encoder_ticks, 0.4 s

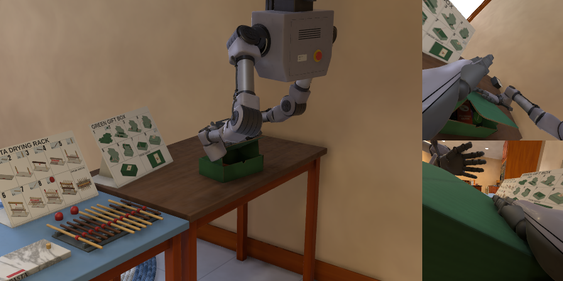R joints 15 -4 57 63 -91 -73, 360 -19 849, -46 49 -74, 32 87 38, 28, tips 54 105 74, 30 143 97, 5 154 102, -20 144 99, -44 122 86. L joints -45 27 118 134 -36 -31, 230 125 1035, 12 -99 -4, -99 -12 0, 28, tips 55 -104 74, 30 -143 97, 5 -151 105, -20 -144 97, -44 -122 86. Torso joints 624. Base. Camera -1565 1703 1707, 74 -61 -28, -64 -77 0
2223,1997,2693,2763,1012,1219,28,54,105,74,30,143,97,5,154,102,-20,144,99,-44,122,86,1541,2359,3393,3575,1636,1692,28,55,-104,74,30,-143,97,5,-151,105,-20,-144,97,-44,-122,86,624,0,0,2048

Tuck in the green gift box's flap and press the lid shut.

2223,1997,2690,2762,1011,1220,29,57,103,74,30,142,97,5,153,102,-20,143,101,-45,122,86,1581,2336,3403,3417,1505,1765,29,55,-104,75,31,-143,97,5,-154,101,-20,-145,97,-44,-122,85,623,0,0,2048
